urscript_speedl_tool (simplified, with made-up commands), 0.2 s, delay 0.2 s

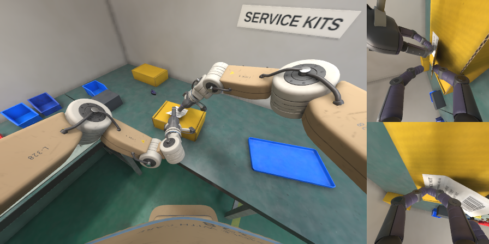R -14 441 500, -41 80 43, -52 18 -83, 0, tips 0 -9 145, 0 5 144. L -46 411 420, -5 26 97, -8 96 -26, 18, tips 0 19 147, 0 -16 146. Base. Head 0 48. Camera 1330, 0 75 67, 100 0 0

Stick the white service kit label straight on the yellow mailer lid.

right: speedl(in_tool([0.000, 0.000, 0.000, 0.00, 0.00, 0.00]), a=5)
right: rq_move(254)
right: set_thumb([0.000, 0.000, 0.000])
right: set_index([0.000, 0.000, 0.000])
left: speedl(in_tool([-0.002, 0.001, -0.003, 0.00, 0.00, 0.00]), a=5)
left: rq_move(227)
left: set_thumb([0.000, 0.000, 0.000])
left: set_index([0.000, 0.000, 0.000])
set_base([0.000, 0.000, 0.00])
set_head([0.00, 0.00])
